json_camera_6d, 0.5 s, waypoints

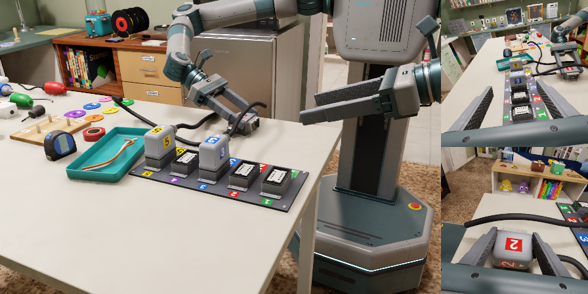R 75 -80 1065, 78 60 -21, -51 39 -77, 72. L 170 -71 685, -83 15 53, 44 -41 80, 90. Camera 436, -4 -90 -44
{"right": {"position": [0.075, -0.080, 1.065], "rotation": [0.375, -0.699, -0.608, -0.507, 0.394, -0.766], "gripper": 0.072}, "left": {"position": [0.170, -0.071, 0.685], "rotation": [-0.341, -0.901, -0.269, 0.440, -0.406, 0.801], "gripper": 0.090}}

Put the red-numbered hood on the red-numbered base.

{"right": {"position": [0.061, -0.105, 1.064], "rotation": [0.302, -0.651, -0.696, -0.571, 0.460, -0.679], "gripper": 0.062}, "left": {"position": [0.170, -0.071, 0.686], "rotation": [-0.340, -0.901, -0.270, 0.440, -0.406, 0.801], "gripper": 0.090}}
